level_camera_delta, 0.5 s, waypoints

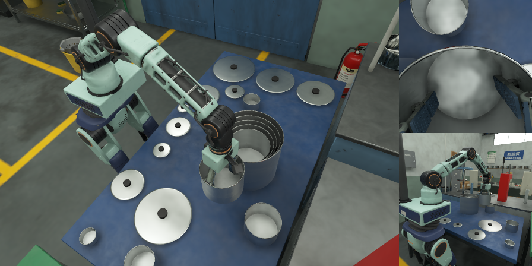R 6 780 442, 1 100 -1, -68 0 -73, 94. Base. Camera 971, -7 77 64, 100 9 0

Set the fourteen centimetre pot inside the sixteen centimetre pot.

R522408536500499501505 B500500500
